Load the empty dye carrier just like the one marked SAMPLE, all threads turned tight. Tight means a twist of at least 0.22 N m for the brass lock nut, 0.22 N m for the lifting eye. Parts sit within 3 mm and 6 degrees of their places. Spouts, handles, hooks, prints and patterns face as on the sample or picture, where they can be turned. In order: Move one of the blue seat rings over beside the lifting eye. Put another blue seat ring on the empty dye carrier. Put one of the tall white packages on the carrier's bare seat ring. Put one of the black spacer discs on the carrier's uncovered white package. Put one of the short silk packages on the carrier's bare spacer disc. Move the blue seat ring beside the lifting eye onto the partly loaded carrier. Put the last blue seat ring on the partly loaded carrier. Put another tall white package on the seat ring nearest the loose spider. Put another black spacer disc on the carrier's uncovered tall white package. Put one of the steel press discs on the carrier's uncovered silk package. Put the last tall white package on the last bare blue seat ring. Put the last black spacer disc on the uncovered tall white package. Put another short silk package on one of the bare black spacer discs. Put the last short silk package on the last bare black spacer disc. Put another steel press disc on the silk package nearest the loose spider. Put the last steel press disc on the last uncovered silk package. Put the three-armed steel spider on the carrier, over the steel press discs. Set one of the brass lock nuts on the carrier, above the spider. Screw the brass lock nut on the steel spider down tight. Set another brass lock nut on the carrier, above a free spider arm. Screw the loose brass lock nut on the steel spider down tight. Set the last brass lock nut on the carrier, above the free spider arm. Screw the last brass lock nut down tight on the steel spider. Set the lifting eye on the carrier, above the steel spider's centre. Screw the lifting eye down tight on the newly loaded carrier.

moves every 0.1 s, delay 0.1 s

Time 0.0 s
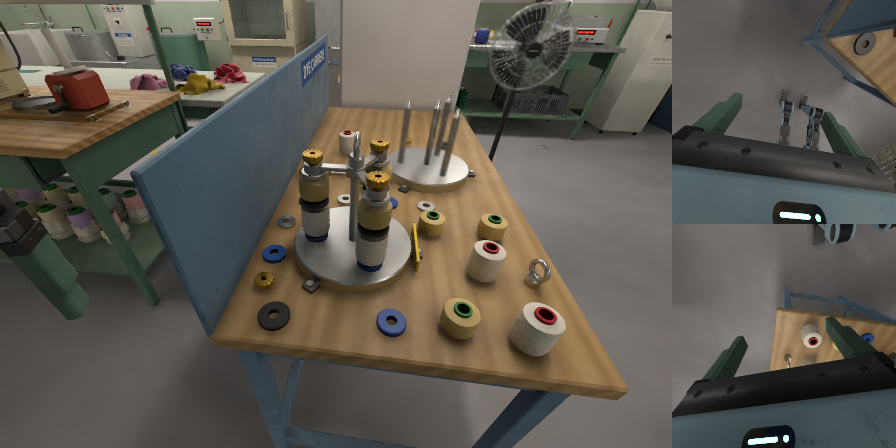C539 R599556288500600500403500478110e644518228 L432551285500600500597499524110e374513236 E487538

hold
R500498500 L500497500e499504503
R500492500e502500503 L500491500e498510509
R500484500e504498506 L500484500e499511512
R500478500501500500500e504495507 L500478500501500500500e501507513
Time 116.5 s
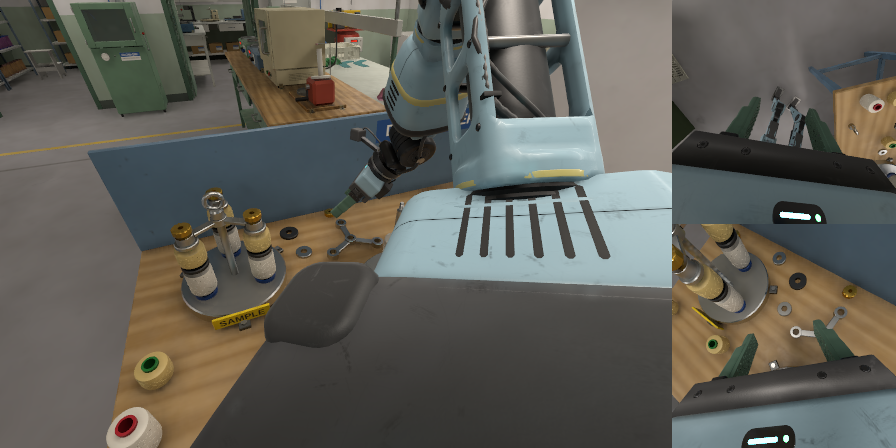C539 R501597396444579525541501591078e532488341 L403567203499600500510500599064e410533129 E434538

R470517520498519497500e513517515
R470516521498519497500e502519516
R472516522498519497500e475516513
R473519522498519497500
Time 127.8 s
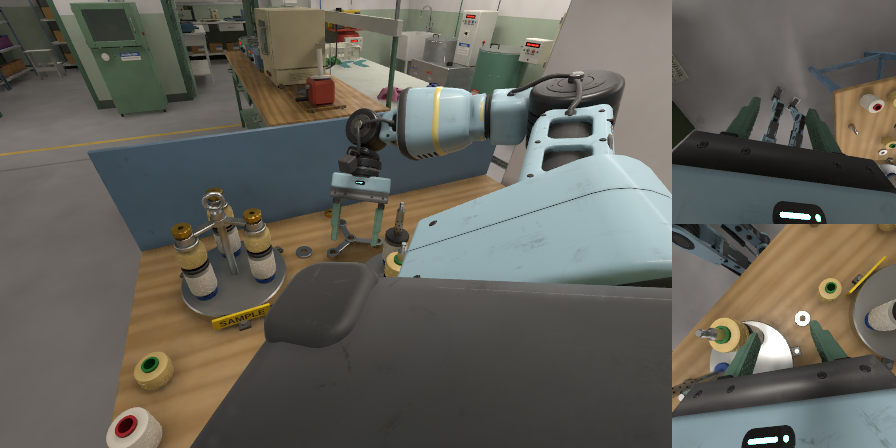C539 R508599362489583446402500520069e577533352 L403567203499600500510500599064e410533129 E434538

R486522488499481500500
R487523489500481500500
R488524490500481500500
R488525490499481500500
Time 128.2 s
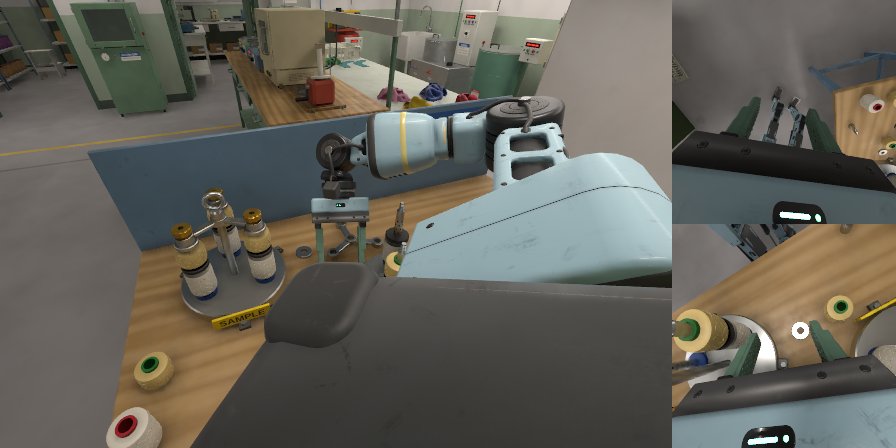C539 R502609357505583444400500491069e568543358 L403567203499600500510500599064e410533129 E434538

R487529490499483500500
R488533491500486500500
R492530494500492500500
R496523497500497500500
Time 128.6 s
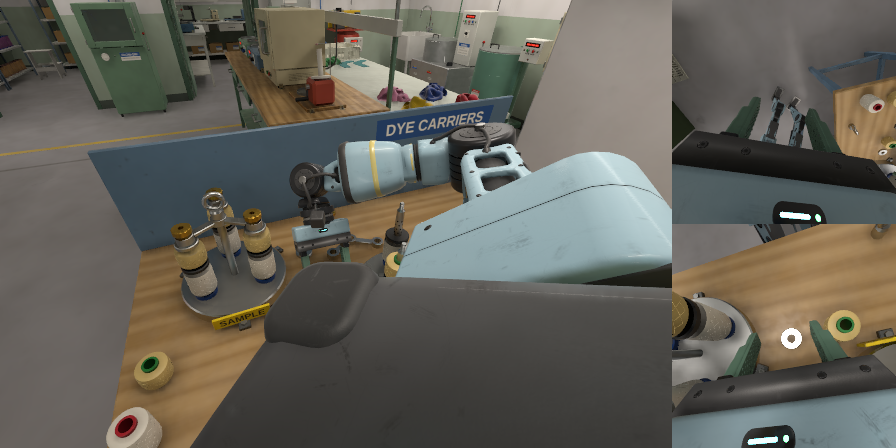C539 R497621353519582446406500467069e557554362 L403567203499600500510500599064e410533129 E434538

R499513499
hold
hold
hold
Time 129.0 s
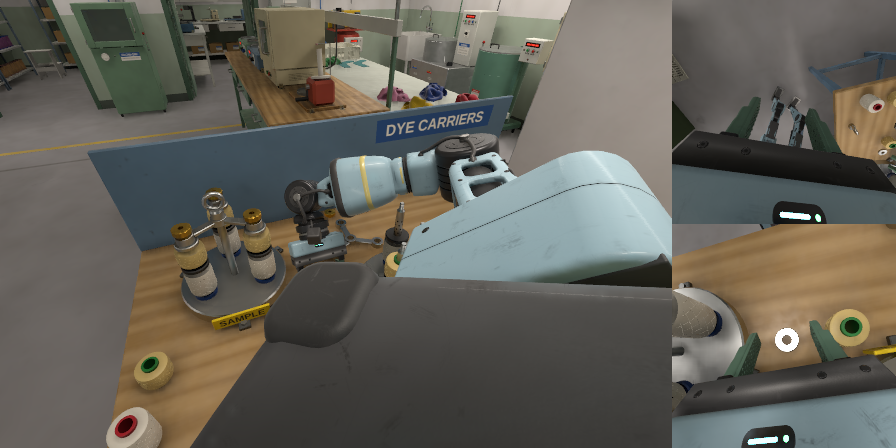C539 R496628352521582446407500464069e555557362 L403567203499600500510500599064e410533129 E434538

hold
R501508500
R502518500
R502525500
R501526501
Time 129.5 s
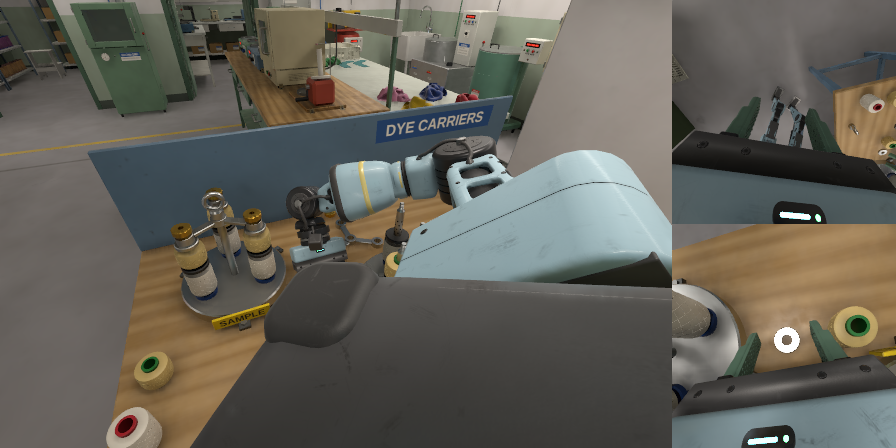C539 R497633352521582446407500464069e554558362 L403567203499600500510500599064e410533129 E434538

R500522500
R500515500
R501507500
hold
